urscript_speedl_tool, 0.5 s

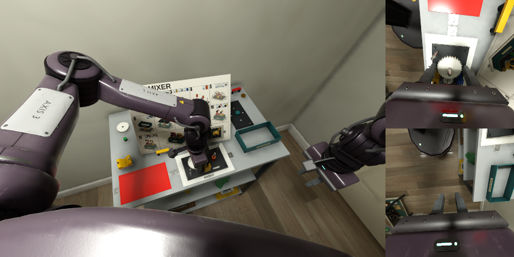R 344 498 160, 0 100 0, -31 0 95, 26. L 10 636 272, -1 100 0, -31 0 95, 67. Base. Head 9 56. Camera 689, 0 83 56, 100 0 0

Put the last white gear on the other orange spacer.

speedl(in_tool([0.000, 0.000, 0.000, 0.00, 0.00, 0.00]), a=5) # right
rq_move(194) # right
speedl(in_tool([0.060, 0.004, -0.087, 0.01, -0.01, 0.00]), a=5) # left
rq_move(84) # left
set_base([0.000, 0.000, 0.000])
set_head([0.00, 0.00])
